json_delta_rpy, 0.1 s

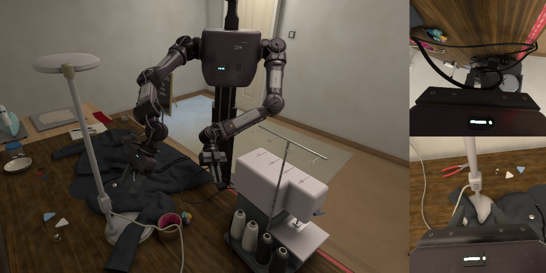R 725 -364 187, 44 -44 -78, -71 -71 0, 60. L 592 -54 105, 79 21 -57, -39 90 -20, 12. Camera 1312 -90 724, -87 -2 -50, -4 100 2

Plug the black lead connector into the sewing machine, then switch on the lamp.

{"left": {"position": {"x": 1.1, "y": 2.6, "z": -3.4}, "rotation": {"roll": -0.5, "pitch": 0.4, "yaw": 0.5}, "grip": 0.00}}
